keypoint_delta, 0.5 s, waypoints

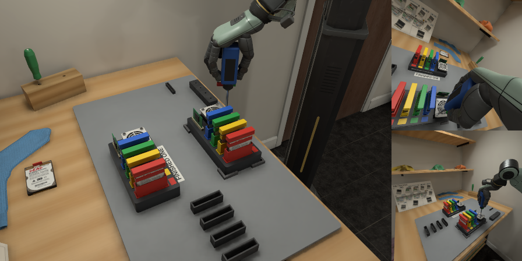R 87 437 745, -1 100 -3, -100 -1 4, 35, tips 19 27 148, 30 81 150, 7 81 150, -14 52 68. Base. Camera 649, 0 65 76, 100 0 0

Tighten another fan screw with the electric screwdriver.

R500506500486500503515501503t507548481i498477493m501475488r500500500 B500500500
